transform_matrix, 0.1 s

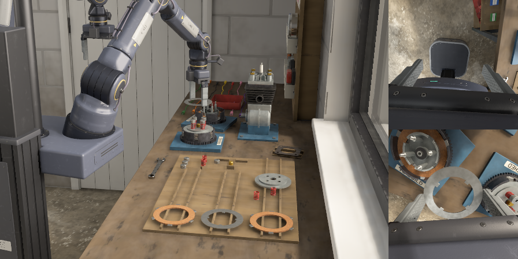R 518 -356 127, 0 0 -100, -75 -66 0, 106. L 377 -20 291, 0 0 -100, 0 -100 0, 110. Base. Camera -1390 -1011 668, 90 31 -31, 33 -94 0
right matrix: 0.662 -0.749 -0.004 0.518 -0.749 -0.662 -0.001 -0.356 -0.002 0.004 -1.000 0.127; gripper: 0.106
left matrix: 1.000 0.000 -0.001 0.377 0.000 -1.000 0.001 -0.020 -0.001 -0.001 -1.000 0.291; gripper: 0.110
base: 0.000 0.000 0.000

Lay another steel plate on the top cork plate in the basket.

right matrix: 0.650 -0.760 0.004 0.572 -0.760 -0.650 -0.003 -0.358 0.005 -0.001 -1.000 0.128; gripper: 0.096
